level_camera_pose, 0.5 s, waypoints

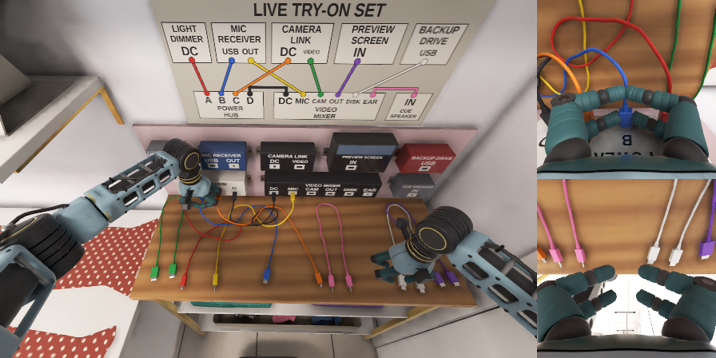R 315 594 206, 0 100 -1, 100 0 -1, 24, tips 19 -20 109, 19 21 109, -19 20 109, -19 -21 109. L -209 602 429, 0 100 6, -100 0 5, 0, tips 19 4 109, 19 -7 109, -19 -14 108, -19 13 108. Base. Head 0 49. Camera 671, 0 75 66, 100 0 0
R579648301500600499600500499024t500500500i500500500m500500500r500500500 L448651357500600506400500505000t500500500i500500500m500500500r500500500 B500500500 E500500

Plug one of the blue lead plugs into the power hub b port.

R579649302500600499600500499025 L448651359500600506400500504000t500490491i500515486m500514489r500487490
